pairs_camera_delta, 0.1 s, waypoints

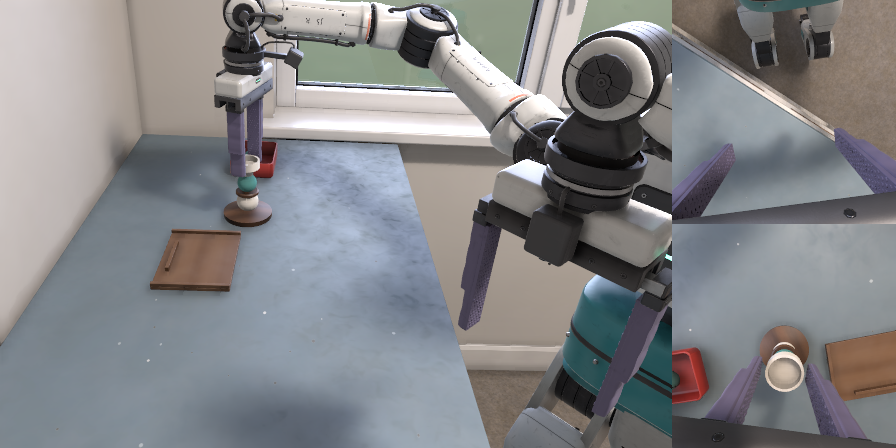R -160 -111 1037, -6 86 51, -31 47 -83, 57. L 180 118 529, -6 86 51, 68 41 -61, 128. Base. Camera 555, 6 -86 -51

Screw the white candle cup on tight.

R: position x=+0 y=+0 z=+0 rotation rx=-0.2 ry=+2.8 rz=+1.7 grip=-44 | L: position x=+0 y=+0 z=+0 | base forward=+1 left=+0 turn_left=+0.0
